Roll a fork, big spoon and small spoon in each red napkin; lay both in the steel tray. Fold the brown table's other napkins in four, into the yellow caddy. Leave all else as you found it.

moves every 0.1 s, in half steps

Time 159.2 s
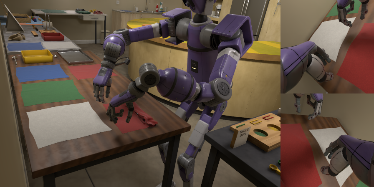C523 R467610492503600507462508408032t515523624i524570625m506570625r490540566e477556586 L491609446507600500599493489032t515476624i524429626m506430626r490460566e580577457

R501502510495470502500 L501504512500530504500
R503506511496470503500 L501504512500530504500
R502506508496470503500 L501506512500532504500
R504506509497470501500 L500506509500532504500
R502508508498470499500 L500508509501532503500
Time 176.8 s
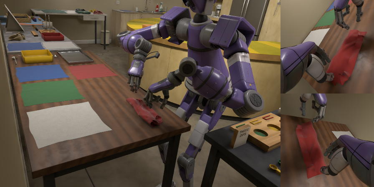C523 R503606519500600501466501406034t515522625i524572626m506572625r490540566e481564611 L526606474500600500599500487035t515478624i524428625m506428625r490460566e616588459

R486504497500524500500 L496504491500478500500t500514500i500486500m500486500
R486506497500528500500 L494506490499474502500i500491500
R486508497499530502500 L492510489500472500500
R486510497499530502500 L494512490500472500500
R488514498500530500500 L493514492500472500500
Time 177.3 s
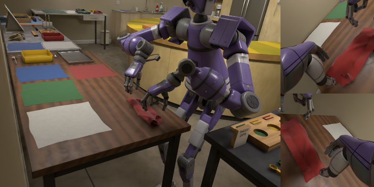C523 R499607518500600501446501416046t515516625i524578626m506577625r490540566e482568607 L525607472500600500600500508062t515492624i524415625m506415625r490460566e615591461

R490514497500530500500 L495514493500472500500
R490516497502530501500 L495516493500472500500
R492518498502530501500e503514477 L496518495499474502500
R496522500499528502500 L496520495500476500500
R496524500499526502500 L497524496500478500500
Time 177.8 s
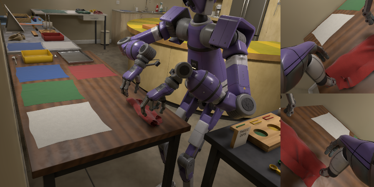C523 R497612518500600500423500437046t515516625i524578626m506577625r490540566e484573602 L523612470500600500594500535062t515492624i524415625m506415625r490460566e613595466

R497530501500524500500 L497530496498482499500
R498534499500524500500 L496534498498484499500
R500530500502518501500 L498528499500488500500
R500520500502512501500 L498520499
R500510500 L500510500500498500500
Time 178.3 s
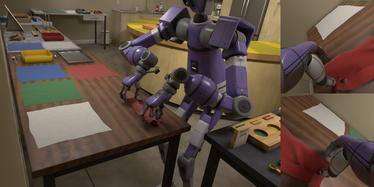C523 R496620518500600501412500452046t515516625i524578626m506577625r490540566e487579598 L523620469500600500588500547062t515492624i524415625m506415625r490460566e614599470

L500504500
L500500500
hold
R500502500 L500500500
R500510500 L500510500
R500516500 L500518500
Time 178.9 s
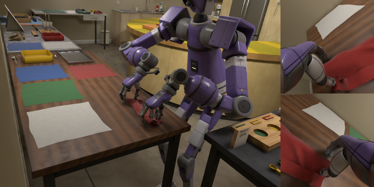C523 R496621518500600501412501452046t515516625i524578626m506577625r490540566e487579598 L523621469500600500588500547062t515492624i524415625m506415625r490460566e614599470

R500514500 L500516500
R500508500 L500508500
L500506500
L500508500
Lt500499501
L500506500
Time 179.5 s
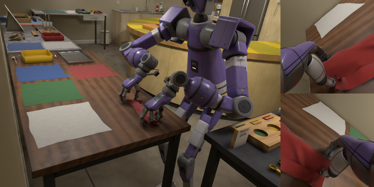C523 R496622518500600501412500452046t515516625i523578626m506577625r490540566e487580599 L523623469500600500588500547063t515492624i524415625m506415625r490460566e615599471

hold
Rt500500499 L500506500
Lt500499500
Ri501499500
hold
Lm500500501
Rt500502501i500497500m500497500 Lt500497500i500503500m500503500
Rt500504501i500495500m500495500 L501504498t500495500i500505500m500505500
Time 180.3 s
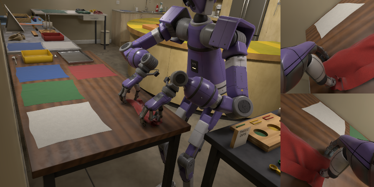C523 R496622518499600500412500452046t515516624i524577625m506577625r490540566e487580599 L522623469500600500588500547062t515492624i524415625m506415625r490460566e614599471

Rm500495500 Li500505500
R500504500t500505500i500495500m500495500 Lt500495500i500505500m500505500
Rt500505500i500495500m500495500 L500504500t500495500i500505500m500505500
Rt500505500i500495500m500495500 Li500505500m500505500
Rt500505500i500494500m500495500 Lt500495500i500505500m500505500
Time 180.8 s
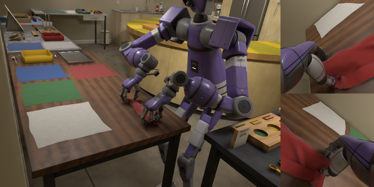C523 R496622518500600501412501452033t515520625i524569625m506568625r490540566e487580599 L523623469501600500588499547050t515489624i524423625m506423625r490460566e614599471

Rt500506500i500494500m500495500 Lt500495500i500505500m500505500
R500504500t501506500i500494500m500495500 Lt500495500i500505500m500505500
Rt501506500i500494500m500495500 Lt500495500i500505500m500505500
Rt501507500i500494500m500495500 Lt501495500i500505500m500505500
Rt500507500i500494500m500495500 Lt501494500i500505500m500505500
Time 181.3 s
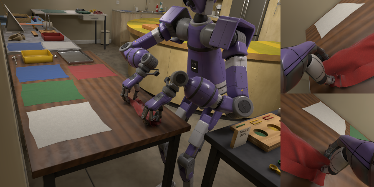C523 R496622518500600501412501452019t515526625i524560626m506561625r490540566e487580599 L523623469501600500588499547039t514485624i524431625m506431625r490460566e614599471

Rt500507500i499494500m500495500 Lt501494500i500505500m500505500
Rt500507500i499494500m500495500 Lt500494500i500505500m500505500
Rt500508499i500493499m500495500 L498506499t500494500i500505500m500505500
Rt500508499i500493499m500495500 Lt500494500i500505500m500505500
R498504499t500508499i500493498m500495500 Lt501493500i500505500m500505500
